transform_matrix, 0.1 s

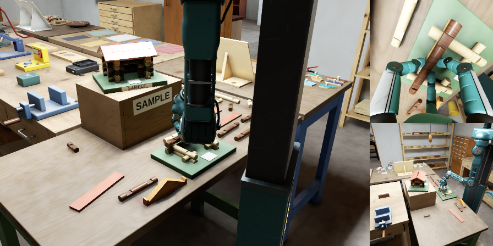R 224 -259 63, 0 0 -100, -94 34 0, 25, tips 0 -23 152, 17 10 152, -18 10 152. Base. Camera -189 755 648, 34 -83 -44, -92 -38 1
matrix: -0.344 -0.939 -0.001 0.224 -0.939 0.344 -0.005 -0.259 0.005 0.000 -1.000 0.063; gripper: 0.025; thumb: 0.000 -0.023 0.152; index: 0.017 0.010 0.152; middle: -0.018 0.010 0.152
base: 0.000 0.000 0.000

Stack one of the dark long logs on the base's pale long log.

matrix: -0.344 -0.939 -0.001 0.224 -0.939 0.344 -0.006 -0.259 0.006 -0.001 -1.000 0.059; gripper: 0.011; thumb: 0.000 -0.017 0.150; index: 0.016 0.006 0.151; middle: -0.017 0.006 0.151
